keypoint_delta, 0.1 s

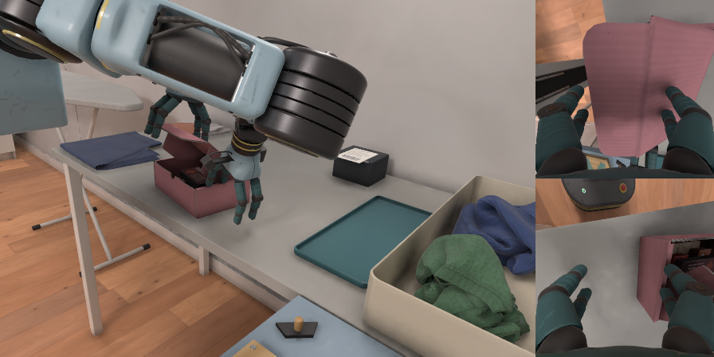R -62 344 731, -23 93 27, -59 -36 73, 100, tips 19 -57 131, 19 59 130, -19 59 131, -19 -57 131. L -195 239 837, -20 97 -17, 75 26 61, 106, tips 19 61 130, 19 -61 131, -19 -61 131, -19 62 131. Base. Camera 404, 2 38 93, 100 -5 0

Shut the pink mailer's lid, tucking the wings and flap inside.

R499507502498498500503504494t500500501i500498501m500499501r500500500 L489508491509494509513512512t500500501i500500500r500499500 B500500500
